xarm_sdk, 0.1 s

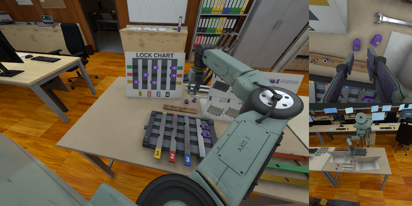R 830 60 105, 0 0 -100, 44 -90 0, 28. Base. Camera 230 37 514, 65 32 -68, 44 -90 0
arm.set_servo_cartesian([830.2, 60.0, 105.2, 180.0, -0.1, 25.9])
arm.set_gripper_position(200)
base.move(0.0, 0.0, 0.0)

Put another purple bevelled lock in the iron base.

arm.set_servo_cartesian([830.3, 59.5, 105.1, 180.0, -0.1, 25.9])
base.move(-5.0, 35.8, -2.3)
